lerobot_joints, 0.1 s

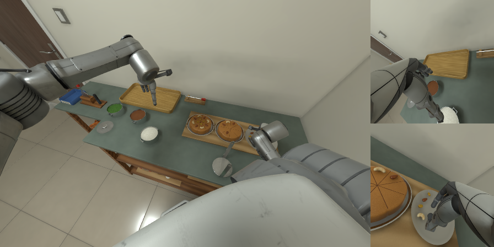R joints -29 27 18 126 3 -79 56, 287 -607 868, 1 -2 -100, 48 -87 2, 7, tips 17 34 123, 18 68 124, 7 47 80, -11 43 71. L joints 90 20 -71 76 -125 81 -105, 663 -122 1090, 0 0 -100, -100 0 0, 104, tips 9 10 133, 25 -112 135, 7 -113 135, -11 -113 131. Torso joints 811. Base. Camera 122 -38 1503, 56 -29 -78, -46 -89 0
{"right_j1.pos": -29.5, "right_j2.pos": 27.4, "right_j3.pos": 17.9, "right_j4.pos": 126.0, "right_j5.pos": 3.5, "right_j6.pos": -79.2, "right_j7.pos": 55.9, "right_grip.pos": 7, "right_thumb_x.pos": 16.9, "right_thumb_y.pos": 33.6, "right_thumb_z.pos": 122.5, "right_index_x.pos": 18.3, "right_index_y.pos": 67.7, "right_index_z.pos": 124.3, "right_middle_x.pos": 6.7, "right_middle_y.pos": 46.7, "right_middle_z.pos": 80.1, "right_ring_x.pos": -10.6, "right_ring_y.pos": 43.4, "right_ring_z.pos": 71.1, "left_j1.pos": 89.8, "left_j2.pos": 20.0, "left_j3.pos": -71.3, "left_j4.pos": 75.8, "left_j5.pos": -125.5, "left_j6.pos": 81.2, "left_j7.pos": -104.6, "left_grip.pos": 100, "left_thumb_x.pos": 8.8, "left_thumb_y.pos": 9.9, "left_thumb_z.pos": 133.1, "left_index_x.pos": 24.9, "left_index_y.pos": -112.5, "left_index_z.pos": 134.8, "left_middle_x.pos": 6.5, "left_middle_y.pos": -112.6, "left_middle_z.pos": 135.3, "left_ring_x.pos": -11.4, "left_ring_y.pos": -113.2, "left_ring_z.pos": 131.3, "t1.pos": 810.7, "forward.pos": 0.0, "left.pos": 0.0, "turn_left.pos": 0.0}

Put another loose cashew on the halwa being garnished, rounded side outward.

{"right_j1.pos": -29.0, "right_j2.pos": 26.7, "right_j3.pos": 17.0, "right_j4.pos": 124.4, "right_j5.pos": 2.4, "right_j6.pos": -77.9, "right_j7.pos": 56.0, "right_grip.pos": 7, "right_thumb_x.pos": 17.1, "right_thumb_y.pos": 33.4, "right_thumb_z.pos": 122.5, "right_index_x.pos": 18.2, "right_index_y.pos": 67.6, "right_index_z.pos": 124.2, "right_middle_x.pos": 6.6, "right_middle_y.pos": 46.8, "right_middle_z.pos": 79.7, "right_ring_x.pos": -10.6, "right_ring_y.pos": 43.5, "right_ring_z.pos": 70.6, "left_j1.pos": 89.8, "left_j2.pos": 20.0, "left_j3.pos": -71.3, "left_j4.pos": 75.7, "left_j5.pos": -125.4, "left_j6.pos": 81.2, "left_j7.pos": -104.7, "left_grip.pos": 100, "left_thumb_x.pos": 8.8, "left_thumb_y.pos": 9.9, "left_thumb_z.pos": 133.1, "left_index_x.pos": 24.9, "left_index_y.pos": -112.5, "left_index_z.pos": 134.8, "left_middle_x.pos": 6.5, "left_middle_y.pos": -112.6, "left_middle_z.pos": 135.3, "left_ring_x.pos": -11.4, "left_ring_y.pos": -113.2, "left_ring_z.pos": 131.3, "t1.pos": 810.6, "forward.pos": 0.0, "left.pos": 0.1, "turn_left.pos": 0.0}
